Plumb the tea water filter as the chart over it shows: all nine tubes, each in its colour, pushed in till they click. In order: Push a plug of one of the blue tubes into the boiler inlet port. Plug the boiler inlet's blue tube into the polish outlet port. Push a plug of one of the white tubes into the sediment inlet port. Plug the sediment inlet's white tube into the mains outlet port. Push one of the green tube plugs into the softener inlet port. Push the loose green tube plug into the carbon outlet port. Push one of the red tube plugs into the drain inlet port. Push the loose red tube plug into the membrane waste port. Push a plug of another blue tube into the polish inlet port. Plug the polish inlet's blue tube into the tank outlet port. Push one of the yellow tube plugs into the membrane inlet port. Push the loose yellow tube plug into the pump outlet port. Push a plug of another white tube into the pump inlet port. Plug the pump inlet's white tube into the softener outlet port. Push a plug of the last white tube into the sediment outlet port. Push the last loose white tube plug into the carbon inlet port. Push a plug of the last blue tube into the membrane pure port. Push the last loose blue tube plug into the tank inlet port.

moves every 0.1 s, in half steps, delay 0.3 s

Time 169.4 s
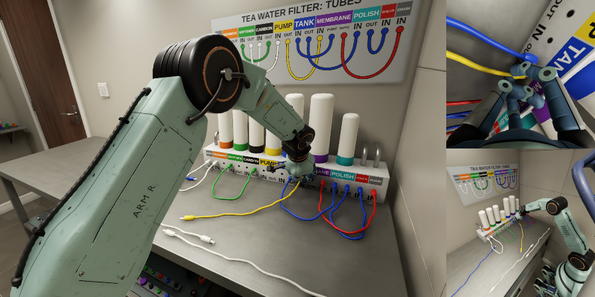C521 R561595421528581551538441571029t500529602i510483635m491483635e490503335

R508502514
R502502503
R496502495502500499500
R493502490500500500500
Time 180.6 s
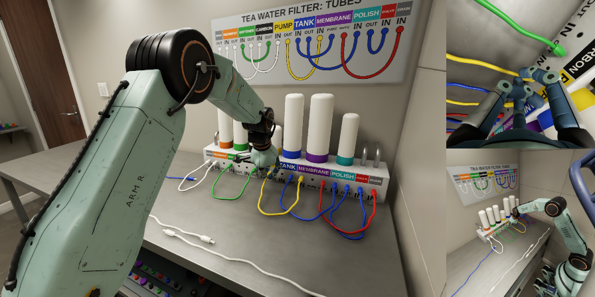C521 R532595427517593533542462583015t500529602i509500643m492500642e480500338

hold
R504502502
R504500505
R503498508
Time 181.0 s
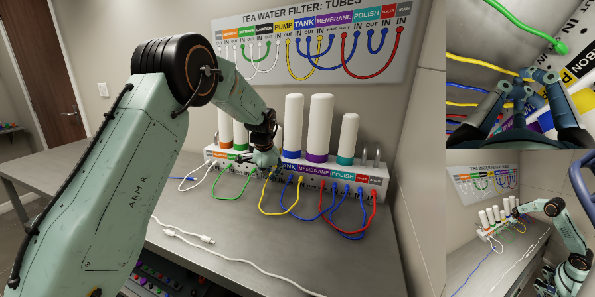C521 R534596427517593534542462583015t500529602i509500643m492500642e481501339

R503498510
R505498514
R507498517
R509498516
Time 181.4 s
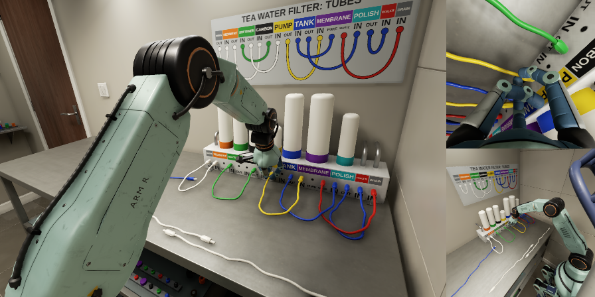C521 R534596428517593533542462583015t500529602i508499642m491498642e481502340

R507498512
Ri480502490
Ri480503490m521505490
hold
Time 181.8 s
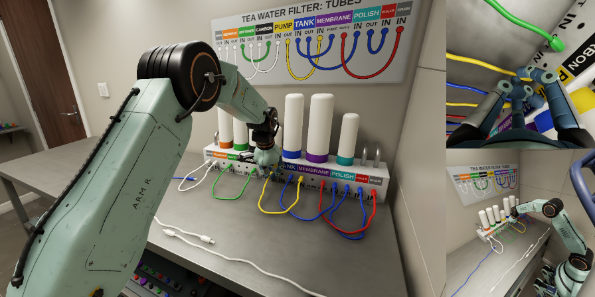C521 R535596430517593533542463583017t500529602i508495641m491495641e482504341

R503500508502500499500
R505500514509502496500
R509498518516502491500
R511496522519502489500
R511498524522502489500
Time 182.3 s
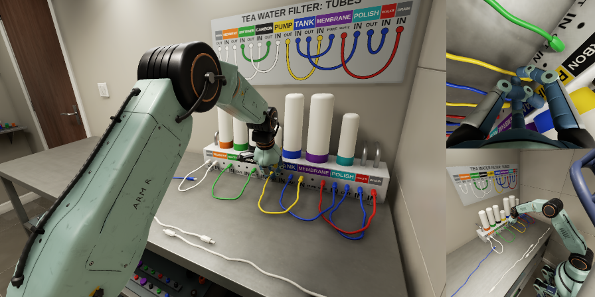C521 R535596430518592534542462582017t500529602i508495641m491494641e482504341

R512496526522502489500
R515496527522502489500
R516496528517502490500
R517496530
